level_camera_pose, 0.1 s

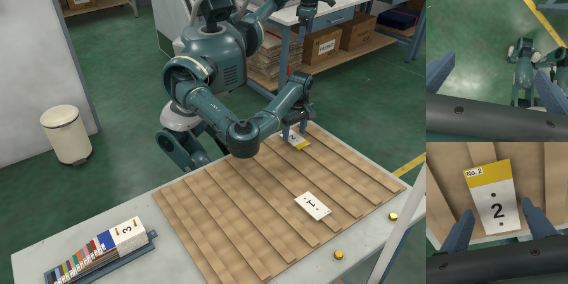R 243 736 917, 0 100 0, -85 0 -52, 66. L 356 556 1356, 1 100 0, -47 1 -88, 110. Base. Camera 1570, -4 63 77, 100 6 0
R561684479500600500415500448066 L589639589501600500453501412110 B500500500

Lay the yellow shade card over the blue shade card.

R561686479500600500415500448066
